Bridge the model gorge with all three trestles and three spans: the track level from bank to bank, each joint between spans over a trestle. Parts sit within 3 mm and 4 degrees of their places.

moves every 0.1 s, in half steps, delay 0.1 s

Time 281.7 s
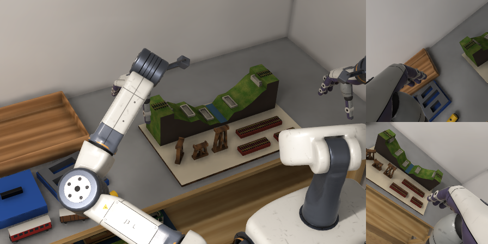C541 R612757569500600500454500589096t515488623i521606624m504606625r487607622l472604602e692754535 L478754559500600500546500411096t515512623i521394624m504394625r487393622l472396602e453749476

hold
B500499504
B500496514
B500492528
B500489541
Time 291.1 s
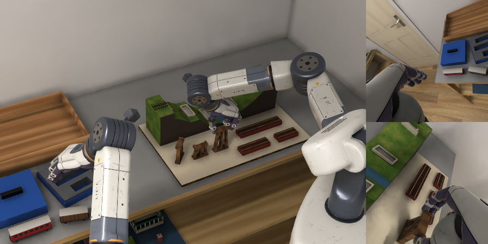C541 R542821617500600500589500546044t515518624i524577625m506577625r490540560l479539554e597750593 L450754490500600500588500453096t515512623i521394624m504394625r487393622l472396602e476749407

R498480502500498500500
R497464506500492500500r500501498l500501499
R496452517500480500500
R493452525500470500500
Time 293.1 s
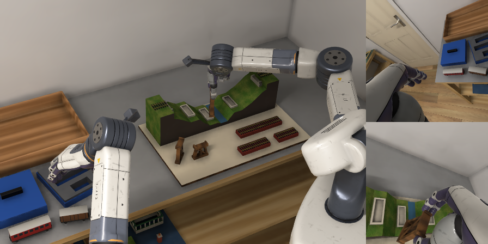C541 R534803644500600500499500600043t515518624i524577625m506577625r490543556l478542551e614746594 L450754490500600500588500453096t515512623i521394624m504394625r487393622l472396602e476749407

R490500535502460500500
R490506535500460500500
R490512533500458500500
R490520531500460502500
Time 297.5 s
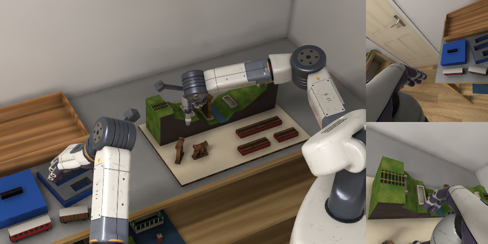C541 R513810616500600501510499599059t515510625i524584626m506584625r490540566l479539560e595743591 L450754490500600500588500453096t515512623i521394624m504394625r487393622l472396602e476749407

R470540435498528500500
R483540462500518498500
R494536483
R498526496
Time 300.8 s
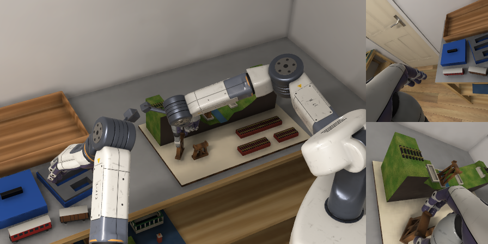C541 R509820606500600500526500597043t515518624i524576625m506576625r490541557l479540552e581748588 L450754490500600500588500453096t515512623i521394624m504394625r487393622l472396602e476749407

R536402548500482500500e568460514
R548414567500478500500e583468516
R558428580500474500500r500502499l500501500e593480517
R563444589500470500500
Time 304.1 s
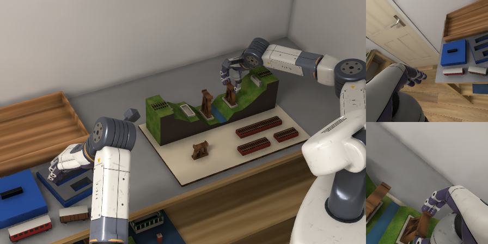C541 R552816666500600500454500589043t515518624i524576625m506576625r490543556l478542551e628755594 L450754490500600500588500453096t515512623i521394624m504394625r487393622l472396602e476749407

Rt501511498i499495499m500494498
Rt500504500i500498500m500498500
Rt500499500i500501500m500501500
Rt500497500i500503500m500504500
Rt500496500i500506500m500506500
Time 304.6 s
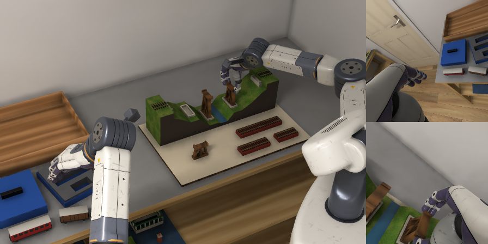C541 R552816666500600500454500589045t515516624i524576625m506576626r490543556l478542551e628755594 L450754490500600500588500453096t515512623i521394624m504394625r487393622l472396602e476749407

Rt500495500r500498503l501498502
Rt500497500r500497504l500499503
Ri500501500r500499505l501498506
R500498500r500499503l500500504
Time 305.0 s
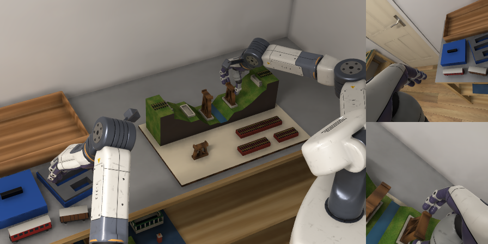C541 R552816666500600500454500589056t515512624i524582625m506582625r490541558l478540553e628755594 L450754490500600500588500453096t515512623i521394624m504394625r487393622l472396602e476749407

R500484498r500500502l500500502
R497468492500506500500r500500502l500500502
R489460477500518502500r500500502
R481462460500530500500r500500502
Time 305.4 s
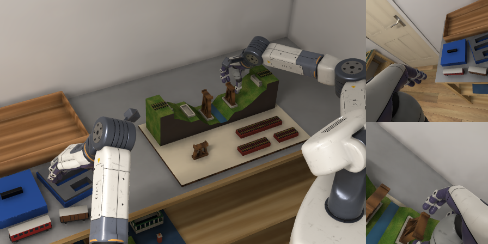C541 R552813666500600500455500589056t515512624i524582625m506582625r490541562l478540557e629755594 L450754490500600500588500453096t515512623i521394624m504394625r487393622l472396602e476749407

R476472451500538500500r500500502l500500501
R473482447500540500500r500500502e484478500
R475492447498540500500r500500502l501500501
R475494447498540500500t500499500i500501500m500501500
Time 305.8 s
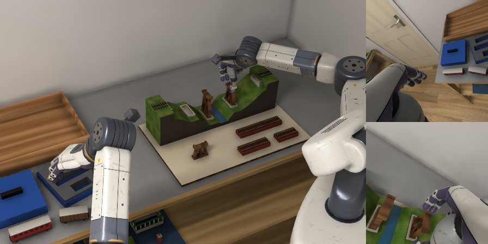C541 R548808658500600500476500597056t515512624i524582625m506582625r490541564l478540558e628752593 L450754490500600500588500453096t515512623i521394624m504394625r487393622l472396602e476749407

R475498447500542498500
R473500447500542498500l500499501
R473504447500542498500
R475504447498542500500
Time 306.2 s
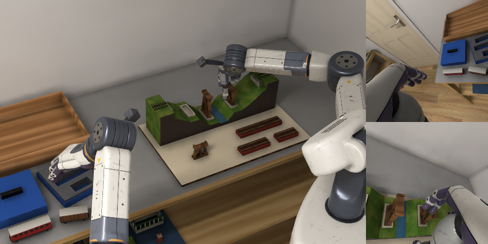C541 R544807647500600500503500600057t515511624i524583625m506583625r490541566l479539559e621749594 L450754490500600500588500453096t515512623i521394624m504394625r487393622l472396602e476749407

R475506447500542500500
R475506447500542500500
R473508447500540498500
R473508447498540500500t500499500i500501500m500501500
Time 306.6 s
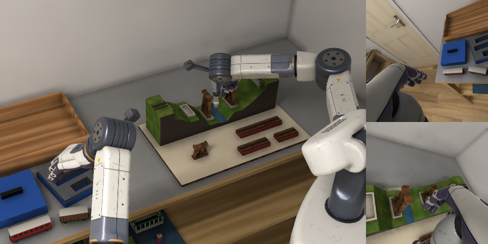C541 R539808637500600501530500595057t515511624i524583625m506583625r490541566l479539560e612747594 L450754490500600500588500453096t515512623i521394624m504394625r487393622l472396602e476749407

R475508447498542500500
R475510445498542500500e442492491
R475512447500542498500e438490487
R475514447500542498500e438498487
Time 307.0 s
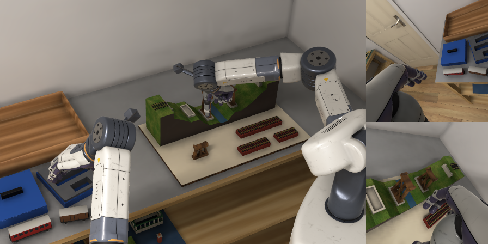C541 R534809627499600500555500584059t515510624i524584625m506584625r490541566l479539560e601746593 L450754490500600500588500453096t515512623i521394624m504394625r487393622l472396602e476749407

R473516447500540500500
R473520447498540500500
R475526447498540500500
R476532449498540500500t500499500i500501500
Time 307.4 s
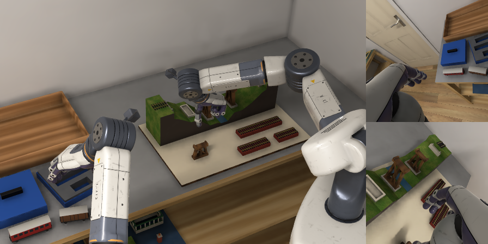C541 R529813617500600500575500566059t515510624i524584625m506584625r490541566l479539560e590746590 L450754490500600500588500453096t515512623i521394624m504394625r487393622l472396602e476749407

R481540460500532500500m500501500
R487546473500522500500
R494542487500512500500
R497534494
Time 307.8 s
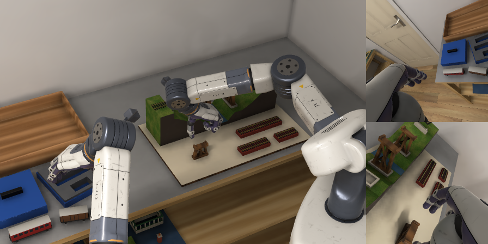C541 R525820609500600500588500548060t515509624i524584625m506584625r490541566l479539560e582750588 L450754490500600500588500453096t515512623i521394624m504394625r487393622l472396602e476749407

R500518500
hold
hold
hold
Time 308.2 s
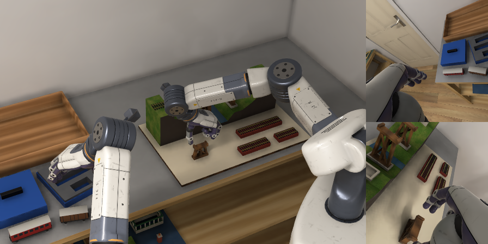C541 R525824608500600500589500546060t515509624i524584625m506585625r490541566l479539560e580753588 L450754490500600500588500453096t515512623i521394624m504394625r487393622l472396602e476749407

R500508500
R500518500t500501500m500499500
R500528500t500506500i500497500m500497500r500500499l500500499
R500528500t500501500i500499500m500499500r500500501
R500526500t500505500i500497500m500498500r500499500
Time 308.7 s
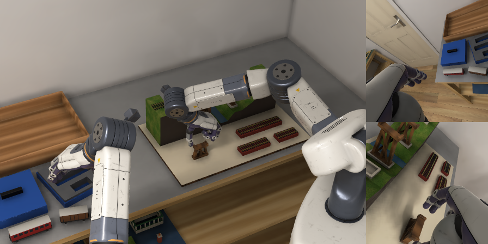C541 R525827608500600500589500546059t515511624i524584625m506584625r490541566l479539560e580754588 L450754490500600500588500453096t515512623i521394624m504394625r487393622l472396602e476749407

R500520500t500499500i500499500r500500501l501500500
R500512500
hold
hold
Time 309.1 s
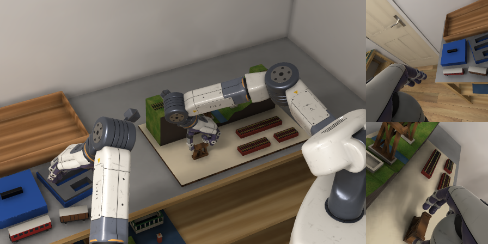C541 R525831608500600500589500546055t515513624i524582625m506582625r490540566l479539559e579756588 L450754490500600500588500453096t515512623i521394624m504394625r487393622l472396602e476749407

Rt500506500i500494500m500494500
Rt500512500i500488500m500488500
Rt500508500i500492500m500492500
Rt500504499i500499499m500499499r500500499
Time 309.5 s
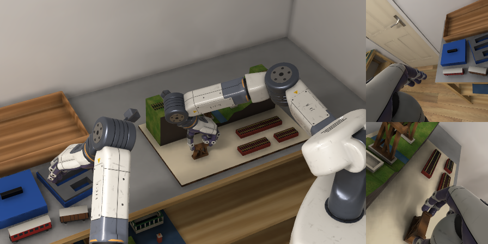C541 R525831608500600500589500546045t515516625i524576626m506576626r490540566l479539559e579756588 L450754490500600500588500453096t515512623i521394624m504394625r487393622l472396602e476749407

Rt501510498i499499499m500498498r500500497l500501498
Rt501515497i499496499m500496498l500500497
Ri499494499m500494498r500500497
Rt501514498i500492499m500492498r500500497l501500498
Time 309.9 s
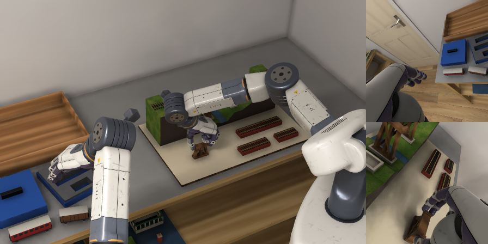C541 R525831608500600500589500546044t515518624i523577625m506577625r490540564l479539557e579756588 L450754490500600500588500453096t515512623i521394624m504394625r487393622l472396602e476749407

Rt501513498r500500497l501501498
Rr500500497l501501498
Rr500500497l500500498
Rl500500498
R500492500r500501497l500500498
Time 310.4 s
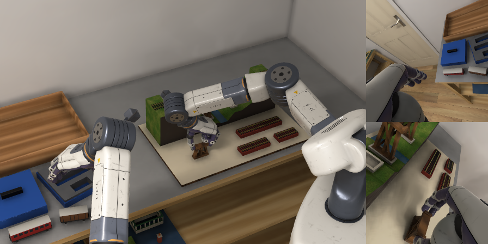C541 R525831608500600500589500546044t515518624i524576625m506576625r490540560l479540554e579756588 L450754490500600500588500453096t515512623i521394624m504394625r487393622l472396602e476749407

R500476500500498500500
R497454506500492500500
R494436517500480500500r499501499l500501499
R493432525500470498500
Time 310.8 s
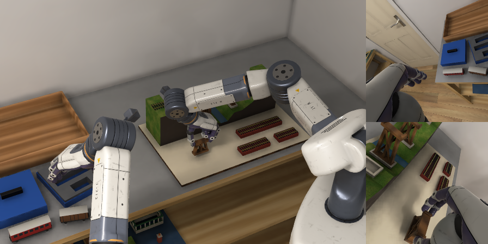C541 R525825609500600500587500549043t515518624i524576625m506576625r491541557l479540552e580754588 L450754490500600500588500453096t515512623i521394624m504394625r487393622l472396602e476749407

R492442531500464498500
R492458535500460500500t501514498r500501499l500501499
R490468535500458500500
R490474535500458500500e523478503
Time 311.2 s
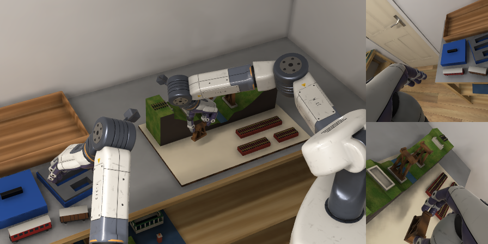C541 R523815615500600500573500569044t515518624i524576625m506576625r490542556l478541551e584748589 L450754490500600500588500453096t515512623i521394624m504394625r487393622l472396602e476749407

R490476535500460500500
R490480535500460502500
R490482535500458502500
R492486535500458500500
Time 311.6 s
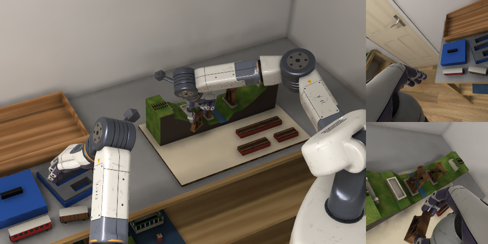C541 R521811621500600499552501586044t515518624i524576625m506576625r490542556l478542551e588745590 L450754490500600500588500453096t515512623i521394624m504394625r487393622l472396602e476749407

R490486535502458500500
R490488535502458500500
R490490535500458502500
R490490535500460502500
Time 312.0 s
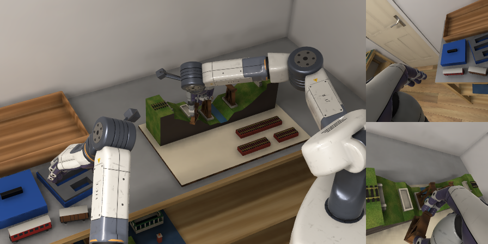C541 R519808628501600500526500597044t515518624i524576625m506576625r490542556l478542551e593744591 L450754490500600500588500453096t515512623i521394624m504394625r487393622l472396602e476749407

R490490535500460502500
R490490535502458500500
R490492535500458500500
R490492535500458502500
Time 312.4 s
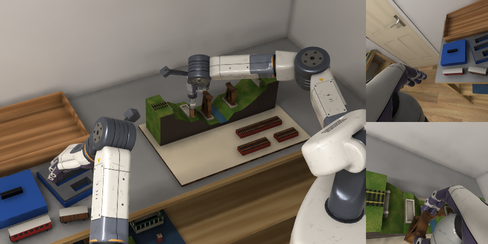C541 R518807635501600500499500600043t515518624i524576625m506576625r490542556l478542551e598745592 L450754490500600500588500453096t515512623i521394624m504394625r487393622l472396602e476749407

R490496535500460502500
R490498535500460502500
R490502535500458500500
R492510531500462500500
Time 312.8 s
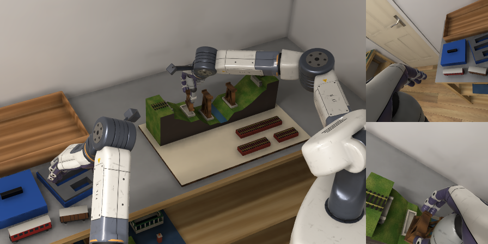C541 R516806642500600499472501596043t515518624i524576625m506576625r490542556l478542551e602747593 L450754490500600500588500453096t515512623i521394624m504394625r487393622l472396602e476749407

R493518527500468500500
R494526519500478502500
R497528510
R498522502
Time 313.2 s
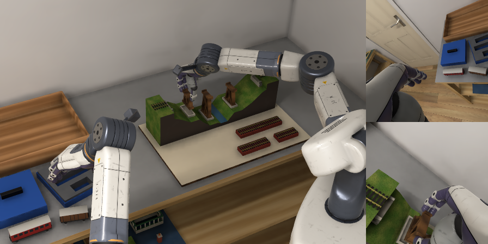C541 R514810646500600499454501589043t515518624i524576625m506576625r490542556l478542551e602750594 L450754490500600500588500453096t515512623i521394624m504394625r487393622l472396602e476749407

R500512500
hold
hold
hold
R502504500
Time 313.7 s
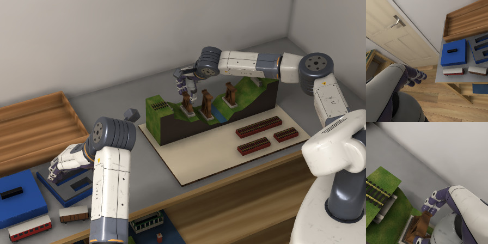C541 R514812647500600499454500589043t515518624i524576625m506576625r490542556l478542551e602751594 L450754490500600500588500453096t515512623i521394624m504394625r487393622l472396602e476749407

R502508500500498500500
R502512500
R500512498
R500512498e496498500
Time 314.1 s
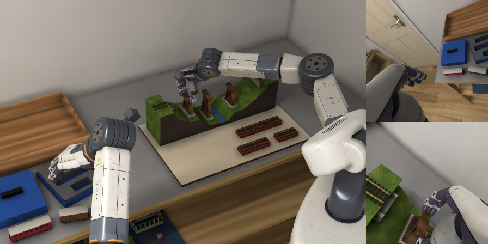C541 R515813647500600499453500588043t515518624i524576625m506576625r490542556l478542551e603752594 L450754490500600500588500453096t515512623i521394624m504394625r487393622l472396602e476749407

R500512500e498494498
R500510500e496500500
R500508500e498502500
hold
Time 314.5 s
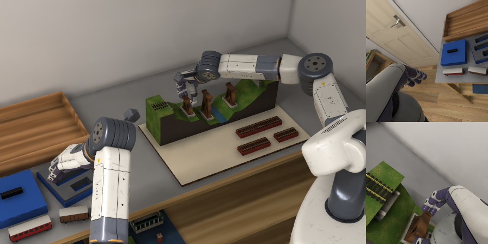C541 R514815646500600499453500588043t515518624i524576625m506576625r490542556l478542551e602751594 L450754490500600500588500453096t515512623i521394624m504394625r487393622l472396602e476749407

hold
hold
Rt501507499i499496500m500497500
Rt500499500i500499500m500499500
Rt500498500i500502500m500502500
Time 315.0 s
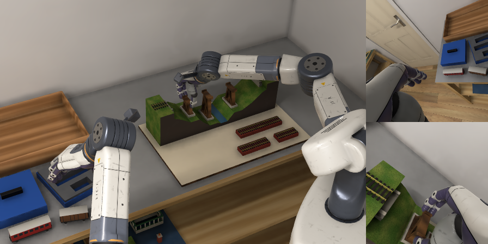C541 R515816646500600499453500588044t515518624i524576625m506577625r490542556l478542551e602751594 L450754490500600500588500453096t515512623i521394624m504394625r487393622l472396602e476749407

R500502500t500496500i500504500m500504500
Rt500496500i500505500m500505500
Rm500503500
Rr500499502l500499502
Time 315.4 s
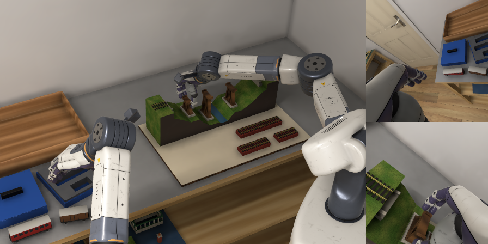C541 R515816646500600499453500588053t515513624i524581625m506581625r490542556l478542551e602752594 L450754490500600500588500453096t515512623i521394624m504394625r487393622l472396602e476749407

Rm500501500r500499504l500499503
R500490500r500497505l501497504
R502474500r500499506l501499505
R518458498
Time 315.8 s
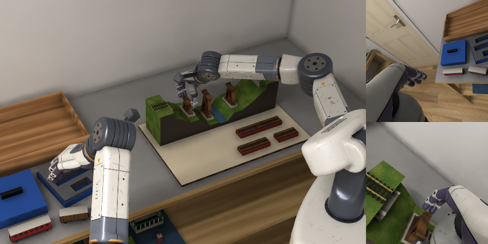C541 R514815646500600499453500588055t515512624i524582625m507582625r490540560l479539554e602751594 L450754490500600500588500453096t515512623i521394624m504394625r487393622l472396602e476749407

R543452493r500501503l500500503
R573458489r500500502
R599476486r500500502l500500502
R613496486t500501500i500499500m500499500
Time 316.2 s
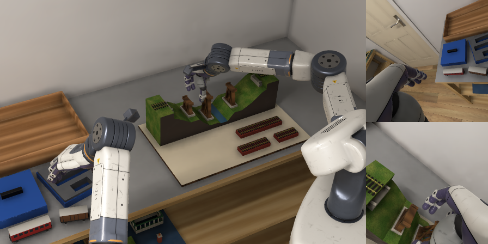C541 R524807645500600500453500588055t515512624i524582625m507582625r490540565l479539558e611749594 L450754490500600500588500453096t515512623i521394624m504394625r487393622l472396602e476749407

R615512484
R613520484500502498500
R613526482
R611528485m500499500
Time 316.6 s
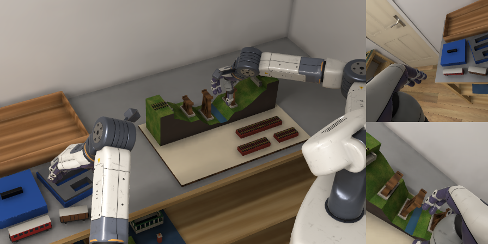C541 R546809642500600500454500589054t515512624i524581625m507581625r490540566l478539559e633755593 L450754490500600500588500453096t515512623i521394624m504394625r487393622l472396602e476749407

R611532485
R613536484
R611536485e592558447
R609536485t500504500i499498500m500499500
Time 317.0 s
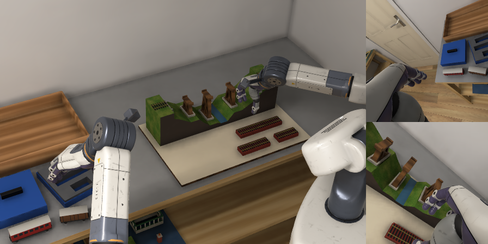C541 R567815639500600500454500589053t515513624i524581625m506580625r490540566l478539559e653764585 L450754490500600500588500453096t515512623i521394624m504394625r487393622l472396602e476749407

R609540483t500508500i499496500m500496500r500500498l501500498
R609544483t500501500i500499500m500499500r500500501l501500500
R605546485m500501500r500500501e572544427
R587548488m500502500e555536437
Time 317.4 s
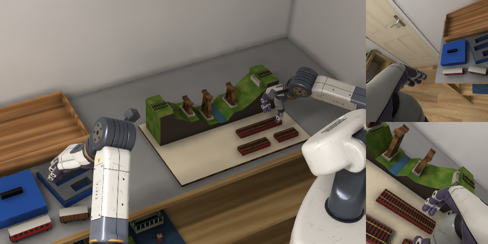C541 R587823636500600500454500589047t515517624i523578625m506578625r490540565l479539559e669775573 L450754490500600500588500453096t515512623i521394624m504394625r487393622l472396602e476749407

R564548492l500500501e537528453
R536542496500500500500
R516536498
R504524500
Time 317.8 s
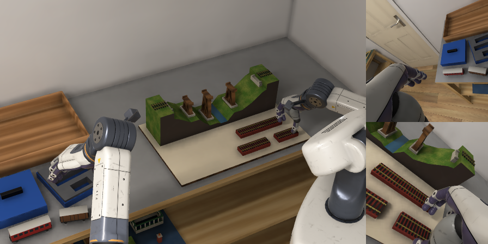C541 R599831634500600500454500589050t515514624i524579625m506580625r490540566l479539560e677780564 L450754490500600500588500453096t515512623i521394624m504394625r487393622l472396602e476749407

hold
hold
hold
R498508498
R498518498t500501500
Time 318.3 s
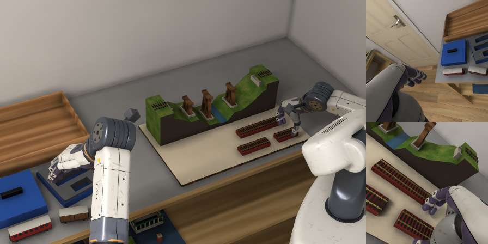C541 R599833634500600500454500589050t515514624i524579625m506580625r490540566l479539560e677780563 L450754490500600500588500453096t515512623i521394624m504394625r487393622l472396602e476749407

R498528498t500506500i500497500m500498500r500500499l500500499
R500528500t500503500m500497500l500499500
R500526500t500508500i500496500m500496500l500500499e498506500
R500520502t500499500i499500500m499500500l500500501
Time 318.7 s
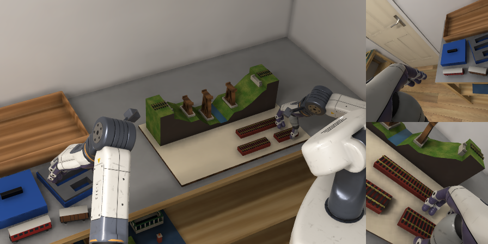C541 R599838634500600500454500589045t515518624i524577625m506578625r490540566l479539559e677780564 L450754490500600500588500453096t515512623i521394624m504394625r487393622l472396602e476749407

R500512500i500499500m500499500
Rt500497500i500501500r500500501
hold
R500500500t500506500i500494500m500495500l500500499
